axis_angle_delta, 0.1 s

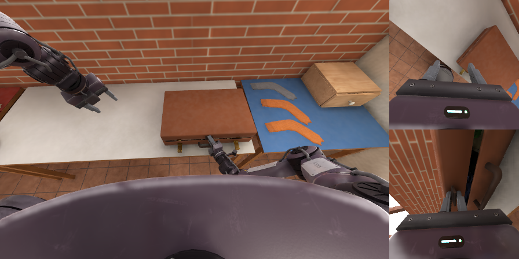R 454 -109 121, 91 30 -30, -28 -8 -96, 12. L 472 336 449, 27 -1 -96, 60 -78 18, 69. Base. Camera 120 -2 847, 48 -2 -87, -4 -100 0

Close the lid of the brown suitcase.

right position: 0.0 0.0 -0.4; rotation: -0.09 -0.63 -0.77 0.5; gripper: 1.2
left position: 0.0 0.0 0.0
base: 0.0 0.0 0.0
